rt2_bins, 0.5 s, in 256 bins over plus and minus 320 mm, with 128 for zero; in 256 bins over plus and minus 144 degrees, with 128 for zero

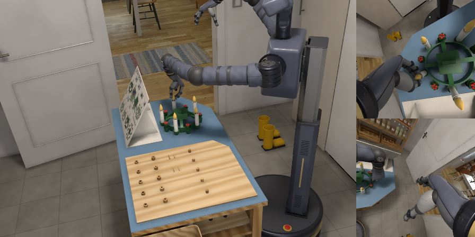R 481 -167 481, 0 0 -100, 100 0 0, 96, tips 15 -12 123, 21 106 124, 4 106 125, -13 107 122, -28 104 102. L 621 53 124, 29 33 -90, 59 68 44, 12, tips 15 -33 124, 24 -60 125, 6 -60 126, -10 -42 56, -22 -42 51. Base. Camera -154 1746 1161, 35 -77 -54, -93 -36 -8

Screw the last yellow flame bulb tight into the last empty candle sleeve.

0 128 128 128 128 128 128 0 128 128 128 128 128 128 128 128 128 128 128 128 128 128 128 128 129 128 128 128 78 255 128 128 128 128 128 128 128 128 128 128 128 128 128 128 128 128 128 128
